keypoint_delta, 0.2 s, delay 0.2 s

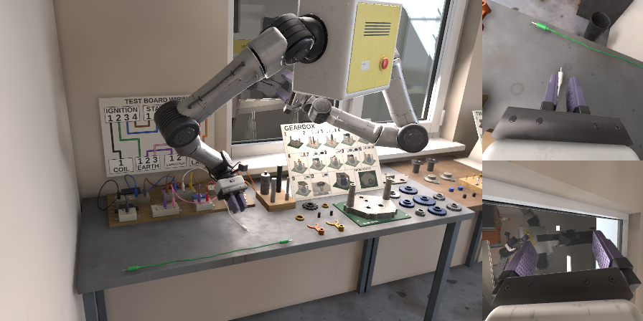R 165 226 1446, -75 -48 46, 10 -76 -64, 94. L 9 586 1129, 41 62 -67, -85 0 -52, 17. Base. Camera 1411, 1 35 94, 100 -3 0

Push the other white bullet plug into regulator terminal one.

R500500500 L513535477500500500501500500 B500500500
